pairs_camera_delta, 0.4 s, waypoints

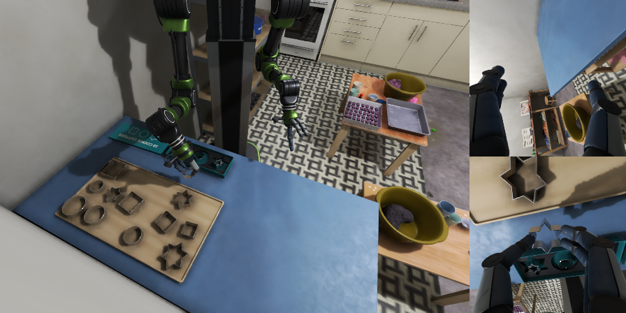R -193 56 885, -2 64 77, -86 -40 32, 39, tips 0 -29 145, 12 28 147, -12 27 147. L 267 -66 932, 16 92 -35, -7 36 93, 126, tips 0 75 145, 12 -74 147, -12 -74 147. Base. Camera 1612, 1 -64 -77

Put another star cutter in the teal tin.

R: position x=+107 y=-54 z=+61 rotation rx=+0.6 ry=-3.8 rz=-5.2 grip=-15 thumb thumb_x=+0 thumb_y=+7 thumb_z=-1 index index_x=+0 index_y=-7 index_z=-1 middle middle_x=+0 middle_y=-6 middle_z=-1 | L: position x=+0 y=+0 z=+0 | base forward=+0 left=+0 turn_left=+0.0
